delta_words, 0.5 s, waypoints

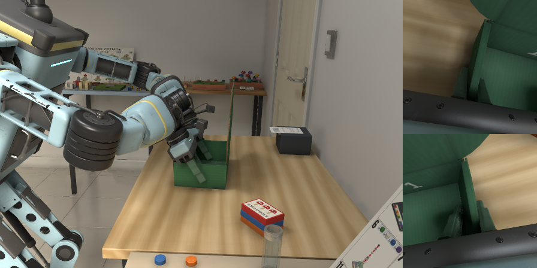R 11 403 922, 53 85 -6, -11 0 -99, 27. L 34 414 1123, 52 85 -5, -9 0 -100, 10. Base. Camera 437, 1 29 96, 100 -2 0

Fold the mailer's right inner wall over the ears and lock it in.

R right 1 down 1 near 5 tipaway 0 close 27 L right 1 down 11 near 1 tipright 1 close 2 B500500500
